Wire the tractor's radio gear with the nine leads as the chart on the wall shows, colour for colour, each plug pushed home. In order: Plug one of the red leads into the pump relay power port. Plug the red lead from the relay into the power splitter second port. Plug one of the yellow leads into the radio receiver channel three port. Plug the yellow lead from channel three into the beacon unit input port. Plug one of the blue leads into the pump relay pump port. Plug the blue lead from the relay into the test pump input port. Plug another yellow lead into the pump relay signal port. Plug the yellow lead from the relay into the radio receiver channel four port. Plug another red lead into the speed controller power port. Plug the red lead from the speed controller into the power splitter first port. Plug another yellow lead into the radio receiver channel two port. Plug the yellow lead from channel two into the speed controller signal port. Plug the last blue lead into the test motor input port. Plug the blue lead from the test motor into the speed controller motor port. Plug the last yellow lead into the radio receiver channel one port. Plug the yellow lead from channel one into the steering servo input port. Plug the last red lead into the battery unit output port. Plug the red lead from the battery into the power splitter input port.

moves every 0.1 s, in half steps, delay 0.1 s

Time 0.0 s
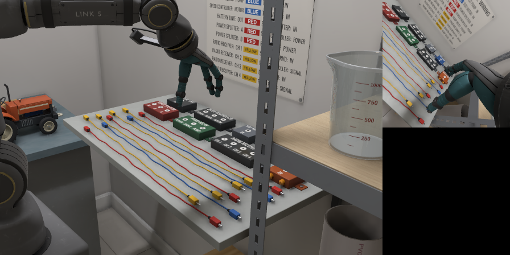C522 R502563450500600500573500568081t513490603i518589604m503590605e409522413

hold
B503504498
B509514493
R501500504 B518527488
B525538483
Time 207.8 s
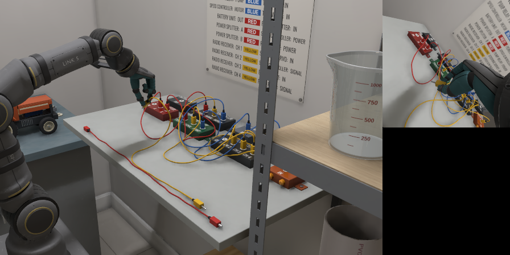C522 R473589515513599499567492574001t514530604i513549605m506538553e397567443

R644504442468492469500
R649506460468492469500
R645516489468492466500
R637530513468492466500
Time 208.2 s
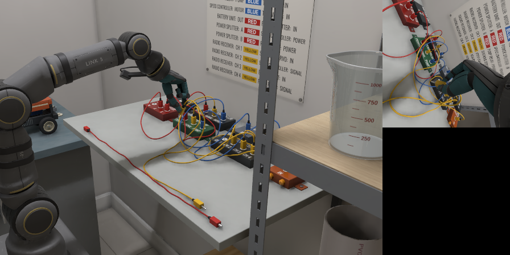C522 R499590507532593482562495578001t514530604i513549605m506538553e407566450

R617548533468492466500
R598562544469492468500
R572568544472490468500
R548566538475490469500
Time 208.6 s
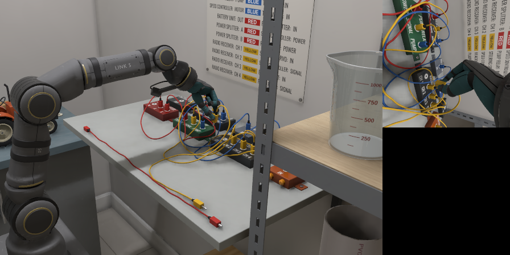C522 R517599512549580467557499582001t514530604i513549605m506538553e418567459

R527552527480492477500
R512536518487494484500
R505520508t501512496i502489496
Rt501508498i501493498
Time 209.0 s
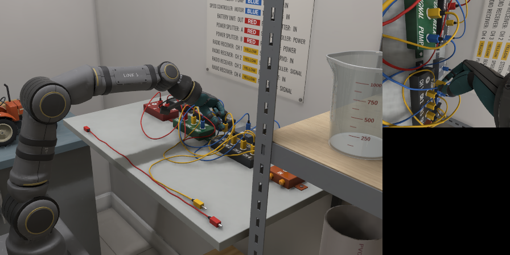C522 R521606516559571462554500584001t514530604i513549605m506538553e420568461

Rt501506498i501495499
R500500500m500500501
Ri501494498
Ri501493498
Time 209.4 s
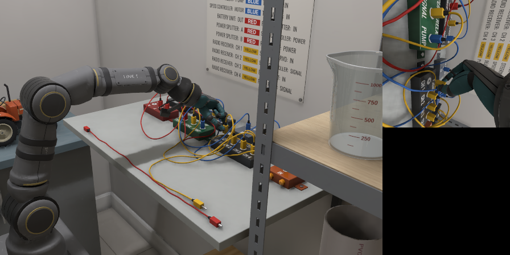C522 R521606516560571462554500584002t514530604i513550606m506538553e420568461

hold
R500500500499500498500t500510497i501490497
R499502498498500494500t501511497i502488496
R498504497t500512496m500500499
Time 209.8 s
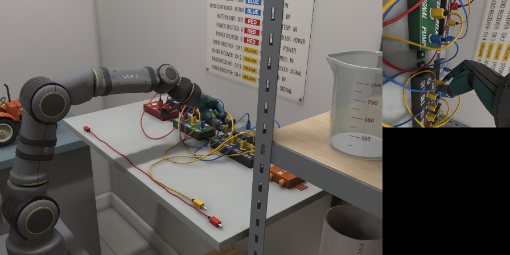C522 R521606516560570462554500584001t514530604i513550605m506538554e420568461

R499506498499500496500
R502508499
R502512499
R502512499
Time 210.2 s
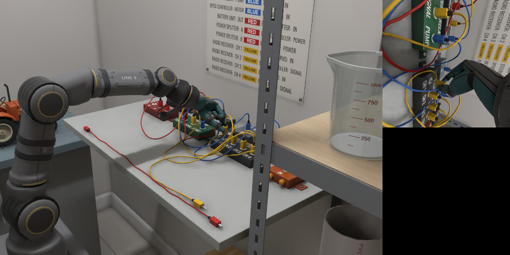C522 R521608516562568461554499584001t514531604i514550605m506538553e419568461

hold
hold
Rt502514495i502485494
Rt502516494i503482493
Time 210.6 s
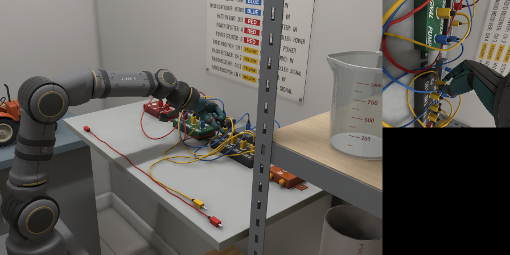C522 R521609516562568462554499584001t514531604i513550605m506538553e419568461

Rt503519492i504480491
R501504497t503522490i504477489
R501508497t503525488i504475487
R501514497
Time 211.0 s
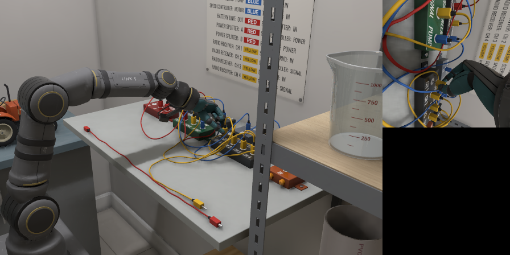C522 R521609515562568462554499584000t514531604i513550605m506538553e419568461

R501518497
R499522496t503524489
R501524494
R501526494
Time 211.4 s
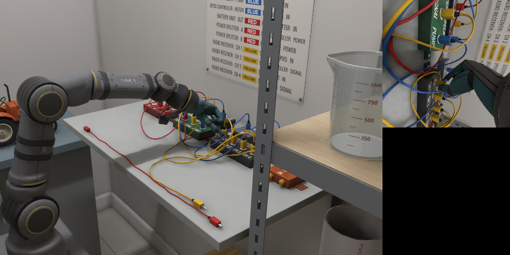C522 R520611515563568462553498584000t513532604i513550605m506538553e419568461

R503528493
R504522495
hold
hold
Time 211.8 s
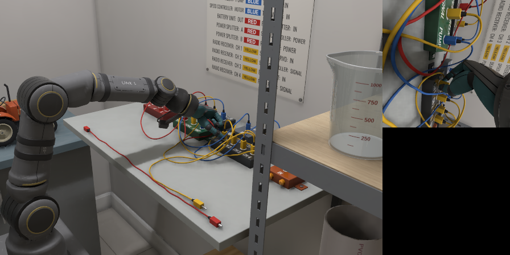C522 R520613515563568462554498584000t512533604i513551605m506538553e419568461

Rt506522490
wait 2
R502506496t503511496i502486495
R503502498500500500500t499500500i500499500
R503500498t500499500i500501500
Rt500499500i500501500
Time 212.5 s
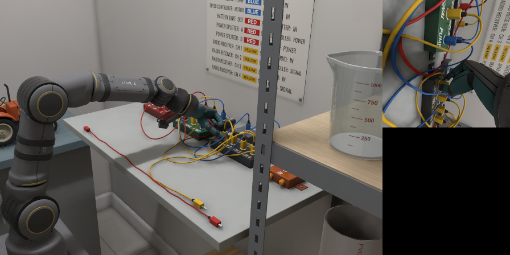C522 R520613515563568462553498584001t512532604i513552606m506538553e419568461

Rt500498500i500501500
R502498499t500497500i500502500
R497488502t500496500i500504500
R492474505
